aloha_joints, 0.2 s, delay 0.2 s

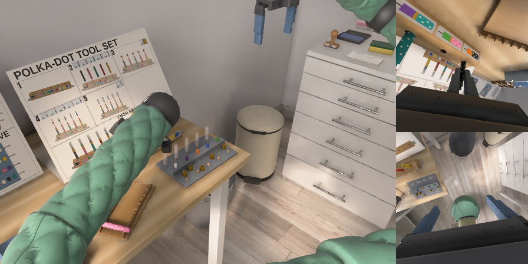R joints 94 34 -63 113 -75 116 -97, 636 -80 308, 0 0 -100, 0 -100 0, 110. L joints 83 63 -85 124 41 -96 -85, 752 378 71, 56 42 -71, -60 80 0, 11. Torso joints 442. Camera 108 635 620, 61 -53 -59, -65 -76 1
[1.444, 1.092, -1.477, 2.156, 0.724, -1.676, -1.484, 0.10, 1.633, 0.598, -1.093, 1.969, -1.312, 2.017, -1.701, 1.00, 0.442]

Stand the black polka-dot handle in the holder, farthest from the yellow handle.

[1.431, 1.091, -1.483, 2.154, 0.711, -1.668, -1.476, 0.00, 1.633, 0.599, -1.093, 1.969, -1.312, 2.017, -1.701, 1.00, 0.442]
